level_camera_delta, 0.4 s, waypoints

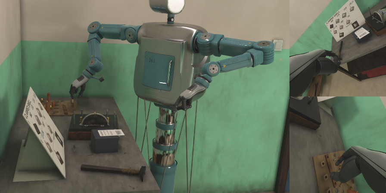R -374 593 2123, -20 95 24, -75 1 -67, 14, tips 15 26 124, 16 67 125, 7 44 74. L 211 483 1555, 0 100 0, 83 0 55, 0, tips 33 -78 95, 29 -110 121, 5 -40 64. Base. Camera 1535, 2 26 97, 100 -6 0

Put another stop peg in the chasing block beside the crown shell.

R457520631512554508501t500500500i500500500m500500500 L500500500t500500500i500500500m500500500 B500500500
